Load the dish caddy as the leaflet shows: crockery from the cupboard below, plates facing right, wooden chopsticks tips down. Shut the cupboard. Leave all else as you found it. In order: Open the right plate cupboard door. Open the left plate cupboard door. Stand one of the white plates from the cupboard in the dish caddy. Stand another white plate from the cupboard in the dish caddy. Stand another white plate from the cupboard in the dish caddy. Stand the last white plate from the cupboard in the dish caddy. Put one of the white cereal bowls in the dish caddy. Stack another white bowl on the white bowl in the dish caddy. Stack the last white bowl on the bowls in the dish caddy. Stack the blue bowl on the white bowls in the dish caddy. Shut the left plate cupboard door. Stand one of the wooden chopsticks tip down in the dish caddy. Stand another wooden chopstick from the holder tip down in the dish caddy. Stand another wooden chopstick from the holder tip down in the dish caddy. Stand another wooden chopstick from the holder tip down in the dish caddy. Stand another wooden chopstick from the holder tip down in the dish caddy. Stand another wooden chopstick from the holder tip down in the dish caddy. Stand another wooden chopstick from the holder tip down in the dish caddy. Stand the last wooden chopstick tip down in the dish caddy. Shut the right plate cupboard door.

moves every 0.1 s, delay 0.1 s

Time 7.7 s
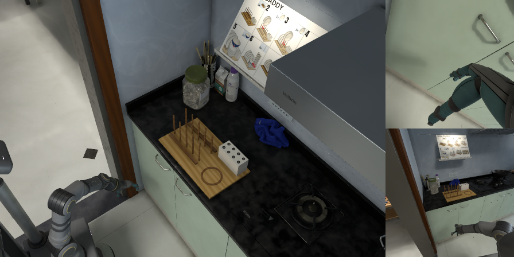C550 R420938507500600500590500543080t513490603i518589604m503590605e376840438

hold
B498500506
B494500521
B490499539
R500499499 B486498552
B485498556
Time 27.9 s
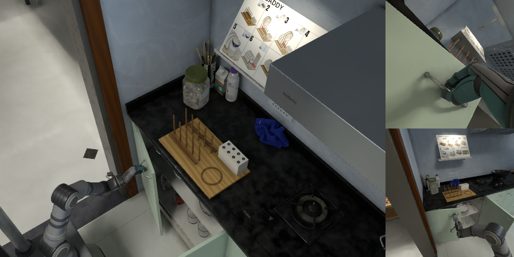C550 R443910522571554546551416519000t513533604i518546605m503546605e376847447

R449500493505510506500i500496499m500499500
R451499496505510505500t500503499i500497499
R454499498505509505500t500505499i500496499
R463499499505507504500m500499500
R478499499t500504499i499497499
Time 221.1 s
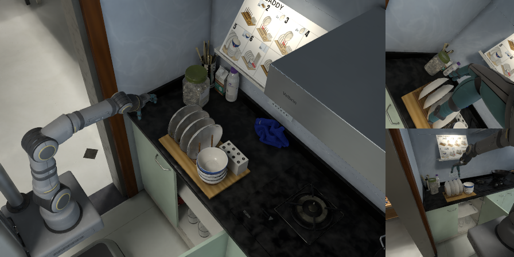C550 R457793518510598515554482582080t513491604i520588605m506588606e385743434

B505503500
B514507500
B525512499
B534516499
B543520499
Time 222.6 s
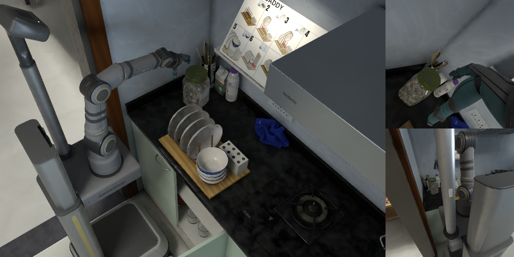C550 R491793579510598515555482582080t513489603i520589604m506589605e418743495

B539519499
B530514499
B520510499
B510505500
hold
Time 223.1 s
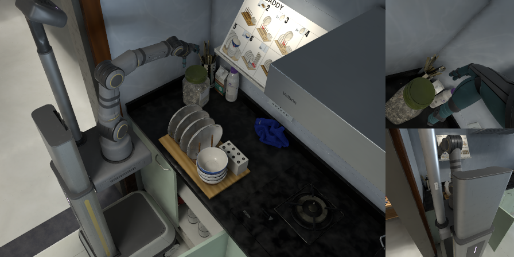C550 R501793598510598515555482581080t513489603i520589604m506589605e428743513

hold
hold
hold
R505501511503497501500t500501500i500499500m500499500
R510503522506494501500t500506501i500494501m500493500
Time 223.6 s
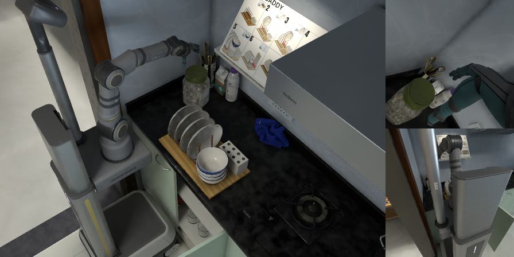C550 R501793598510598515555482581080t513489603i520589604m506589605e428743514

R517508535508492500500t500512501i500489501m500488500
R522513542509492499500t500515501i500486500m500488500
R525518548509493496500t500513500i500488500m500488500
R527522550509495494500t500512500i500489500m500488500
R527525552508498491500t500513500i500488500m500488500
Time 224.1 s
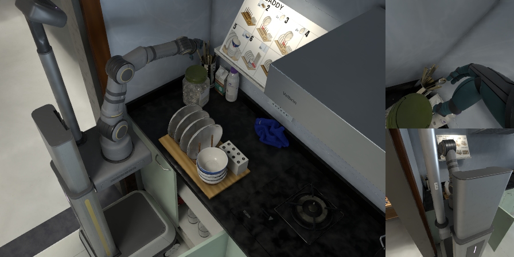C550 R508797614509596526546473584054t513506605i520572605m506574605e436746525

R526527553506501490500t500513500i500488500m500488500
R523528554504503488500t500511500i500488500m500488500
R519527552502504487500t500510500i500489500m500488500
R512520538501504490500t500503500i500495500m500495500
R506510520501502494500t500504500i500496500m500496500
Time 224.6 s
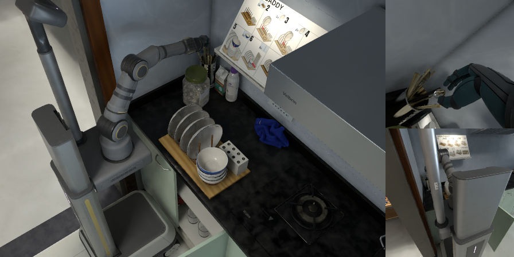C550 R518808634522592532543462582022t513521605i520556606m506557605e447757540

Rt500500499i500499500m500499500
R501499500t500506498i499496499m500496499
Rt500502500i500499500m500499500
Rt500504499i500497499m500498499
R506504494t501509497i500495498m499496498
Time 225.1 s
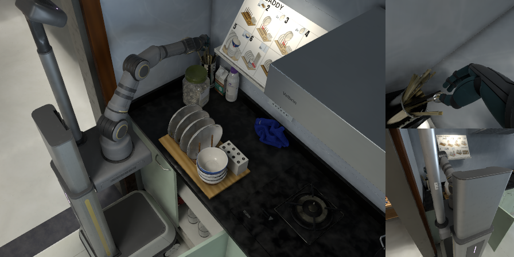C550 R519810639527591532542459581012t513527604i520551605m506552605e448760544

R516512485t500500501i500501500m500501500
R522519480501501500500t500499501i500501501m500500501
R521524484t499500500i500500501m500499500
R514524492t499497501i500502501m500501501
R507521500i500502500
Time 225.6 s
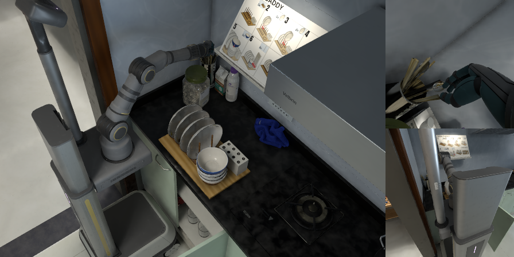C550 R526817634528591532543458580008t513530603i520550605m505550604e454761541

R503515502t500497501
R501508502m500501500
hold
hold
Rt500505500i500496500m500495500
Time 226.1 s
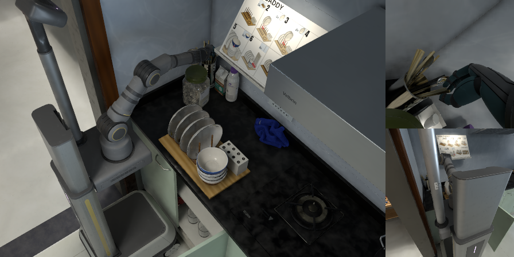C550 R527822635528591532543458580013t513527604i520552605m505552605e458764540

hold
Rt500505500i500495500m500495500
Rt500505500i500495500m500495500
Rt500505500i500495500m500495500
Rt500502500i500495500m500497500
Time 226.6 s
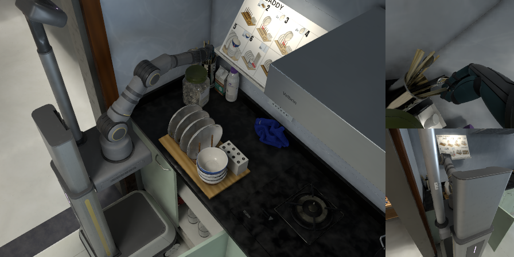C550 R527822635528590532543458580001t513532605i520546606m505546606e458764540

Rt500501499i500500499m500499499
hold
R500493497
R500480492
R499464486
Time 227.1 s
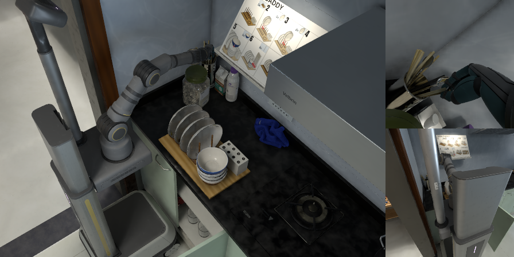C550 R527821634527591532543458580000t513532604i520545604m505546606e458764540

R498450482499500499500
R495440481497501498500
R491434483496502496500
R487431488495502495500
R486431494494503494500
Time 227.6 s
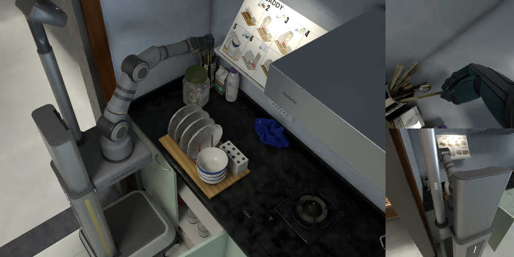C550 R525799628531590530542459581001t513532604i520545605m505546606e448756538

R486431501494503494500
R486431507493503494500
R487430511494503494500
R487430513494503494500
R489444511495502495500
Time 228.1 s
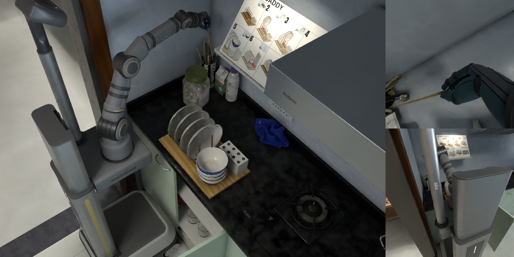C550 R519770629539590520542463583001t513532604i520545605m505546606e439754541

R492466507t499501500
hold
hold
hold
hold
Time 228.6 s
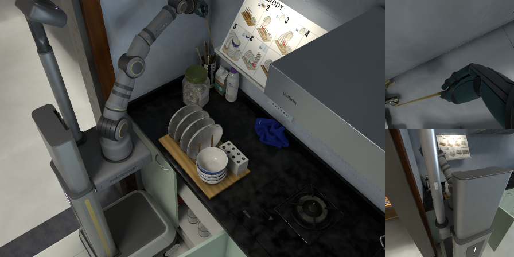C550 R516758631543589516542464584001t513532605i520545605m505546606e443760546

R503490479497499501500
R505482459494498502500
R505479440492497505500
R503484434491496509500
R501492433491496512500
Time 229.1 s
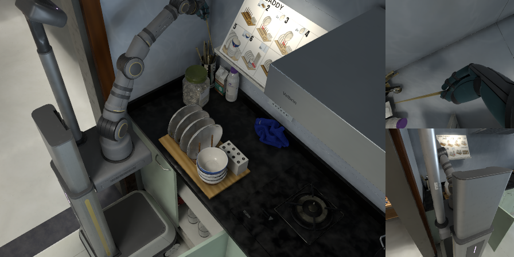C550 R517753618540591512541471587001t513532605i520545605m505546606e442756541

R501499433491495513500
R502505433492495514500e499488476
R504509433492495514500
R508512434492496512500t500502499
R512515435493497510500
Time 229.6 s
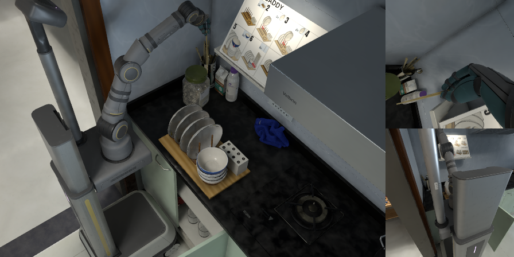C550 R518754590522598503538489592001t513532605i520545605m505546606e442749530

R517518436494497508500
R522520438496498506500t500501500
R527522441497499504500
R530523443498500501500
R532524445498500499500
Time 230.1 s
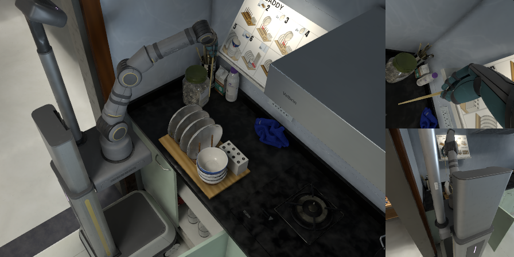C550 R526762564513599497535498594001t513532605i520545605m505546606e444748522

R532525445499501498500
R531526445500501497500
R529528444501502497500
R526529444501502497500
R522531444502503498500
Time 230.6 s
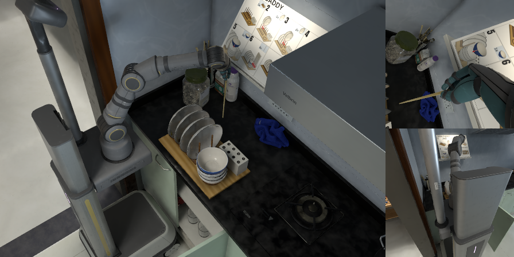C550 R538772543515599496536498593001t513532605i520545605m505546606e449749517

R517533447502503499500
R512536453503503499500
R508538469
R504538484
R501527496
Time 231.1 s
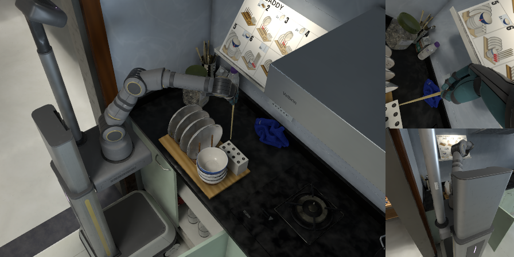C550 R545786522517599499539494592001t513532605i520545605m505546606e453750512

hold
hold
hold
hold
R501500500
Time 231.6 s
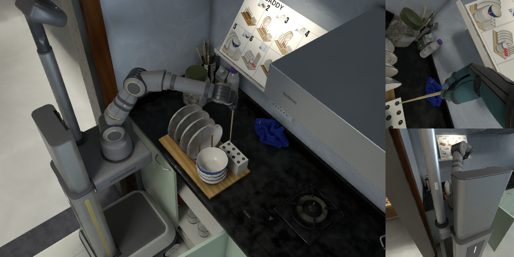C550 R545793521517598499540494592001t513532605i520545605m505546606e453750512

R500500500
R499503500
R497505501e498499504
R497506501
R499507501
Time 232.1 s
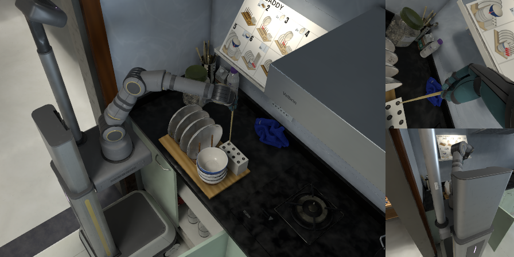C550 R544794521517598499540494592001t513532605i520545605m505546606e452750512

R500510500
R500513500
R500510500
hold
hold
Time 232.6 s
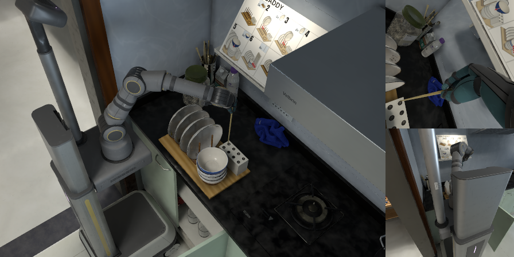C550 R544798522517598499540494592000t513533605i520546605m505545605e452750513

hold
R501494500
R501488500
R500487500
R500491500
hold
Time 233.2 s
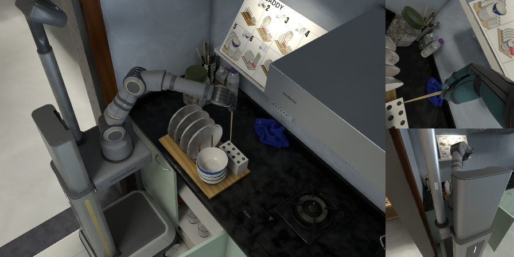C550 R544795522517598499540494592000t513533605i520546605m505545605e452750513

hold
hold
R499503500
R498507499
R498509499
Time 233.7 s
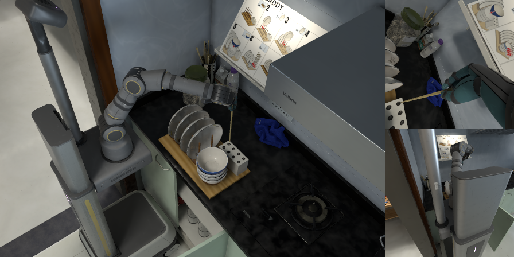C550 R544795522517598499540494592000t513533605i520546605m505545605e452750513

R499509499
R500510500
R500512500
hold
R500505500
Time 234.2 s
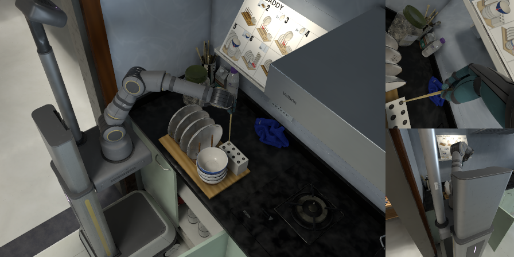C550 R543799521517598499540494592000t513533605i520546605m505545605e452750513

hold
hold
hold
hold
R502513501
